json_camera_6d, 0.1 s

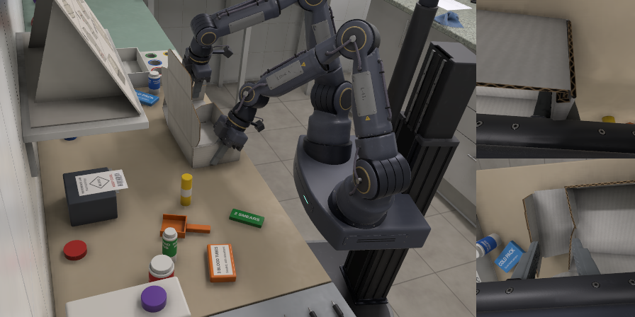R -142 -221 1456, -22 61 76, 37 77 -51, 44. L -72 1 1353, -52 79 33, 42 57 -70, 9. Base. Camera 826, 11 -80 -59
{"right": {"position": [-0.142, -0.221, 1.456], "rotation": [0.901, -0.170, 0.398, 0.373, 0.772, -0.515], "gripper": 0.044}, "left": {"position": [-0.072, 0.001, 1.353], "rotation": [0.740, 0.232, 0.631, 0.421, 0.572, -0.704], "gripper": 0.009}, "base": [0.000, 0.000, 0.000]}

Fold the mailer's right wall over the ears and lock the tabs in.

{"right": {"position": [-0.159, -0.254, 1.470], "rotation": [0.901, -0.141, 0.411, 0.419, 0.537, -0.733], "gripper": 0.077}, "left": {"position": [-0.074, 0.009, 1.357], "rotation": [0.726, 0.253, 0.640, 0.424, 0.569, -0.705], "gripper": 0.008}, "base": [0.000, 0.000, 0.000]}
